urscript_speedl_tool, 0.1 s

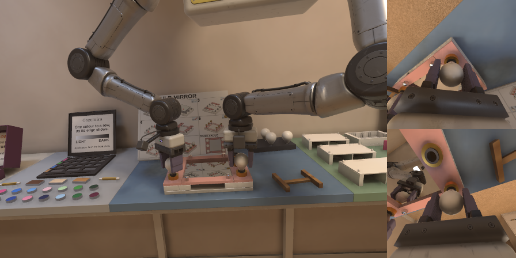R 125 277 667, 0 100 0, 96 0 -28, 45. L -90 278 678, 0 100 0, -63 0 78, 45. Base. Camera 361, -2 24 97, 100 8 0

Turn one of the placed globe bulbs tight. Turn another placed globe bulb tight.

speedl(in_tool([-0.002, -0.002, 0.004, 0.00, -0.01, 1.68]), a=5) # right
rq_move(101) # right
speedl(in_tool([-0.004, -0.006, -0.003, -0.02, -0.05, 1.67]), a=5) # left
rq_move(101) # left
set_base([0.000, 0.000, 0.00])
